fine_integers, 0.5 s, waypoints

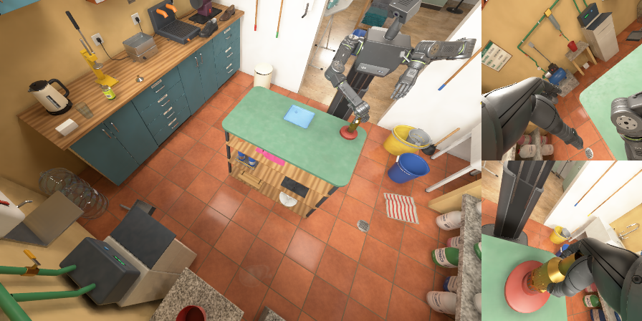R 476 6 999, -1 0 -100, -76 65 1, 45, tips 12 10 105, 17 68 106, 3 67 105, -11 63 102, -23 65 92. L 590 34 1349, 0 0 -100, -99 17 0, 81, tips 13 10 103, 18 -89 104, 3 -90 105, -11 -90 102, -24 -88 86. Base. Camera 1669 -403 2045, -49 -19 -85, -36 93 0
47619,616,99946,13183,-28464,-94,4494,1237,1006,10453,1749,6832,10566,328,6688,10543,-1089,6344,10197,-2283,6535,9191,58987,3363,134936,20228,-24017,-33,8060,1265,1033,10331,1773,-8902,10426,333,-8951,10525,-1054,-9012,10209,-2366,-8788,8574,0,0,0

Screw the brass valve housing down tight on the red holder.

47712,552,99845,8415,-30251,9,2787,1327,2931,10165,1757,5926,10459,324,5998,10446,-1089,6136,10197,-2284,6309,9192,59024,3359,134915,20227,-24017,-43,8060,1264,1033,10331,1775,-8902,10426,332,-8951,10525,-1055,-9012,10209,-2367,-8788,8574,-7,19,0
